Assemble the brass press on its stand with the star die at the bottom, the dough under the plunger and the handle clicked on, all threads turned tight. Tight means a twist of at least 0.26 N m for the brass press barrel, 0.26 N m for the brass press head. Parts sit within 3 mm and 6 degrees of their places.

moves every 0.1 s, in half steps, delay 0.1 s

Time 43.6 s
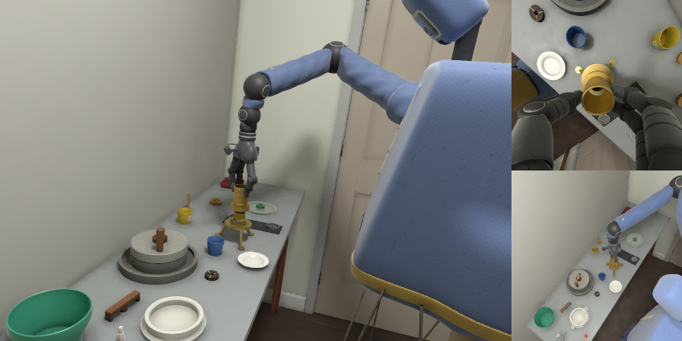C514 R497593549500600500451500587042t500467676i515532678m485531678e575468611

R501520498
R502522496
R502524496
R502528496e492518503
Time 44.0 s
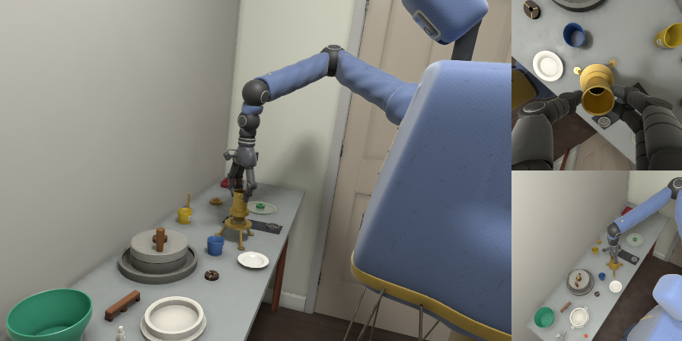C514 R497599549500600500451500587042t500467676i515532678m485531678e573471612

R501524498e493514501
R501518498
R502510496
R502506496
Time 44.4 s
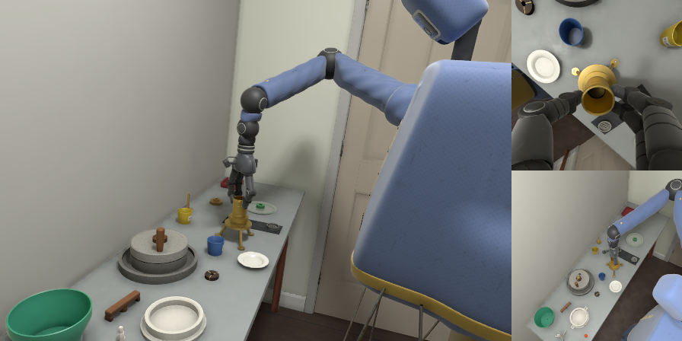C514 R497604549500600500451500587042t500467676i515532678m485531678e572474612

hold
hold
R499500497500524500500
R499498497500552500500
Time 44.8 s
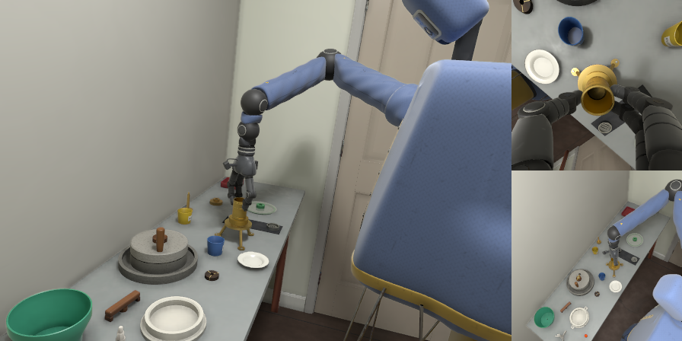C514 R497605549500600500451500587042t500467676i515532678m485530678e571474612

R500498496500576500500
R500500496498590499500e505520509
R500498496498598499500
R500498496500600500500
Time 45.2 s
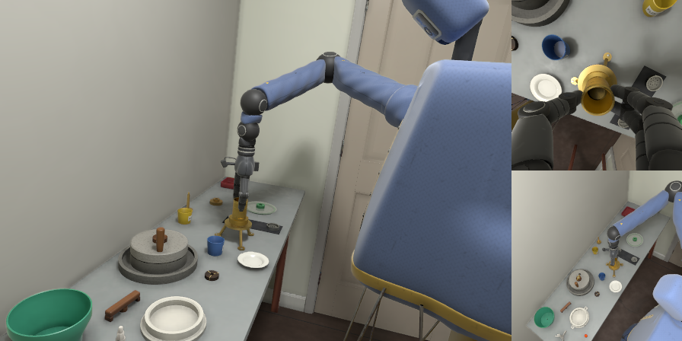C514 R497605548500600500507500600042t500467676i515532678m485531678e572478613

R502498496500600500500e505524509
R502498496500598500500
R502498496500598500500e504516506
R502498496500598500500
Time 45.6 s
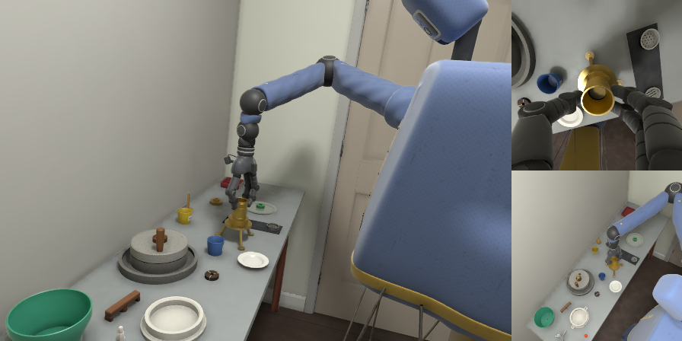C514 R497605548500600500565500576042t500467676i515532678m485531678e572481614

R502498496500598500500
R502498496500598500500e505522509
R502498496500598500500
R502498496500598500500e506518507
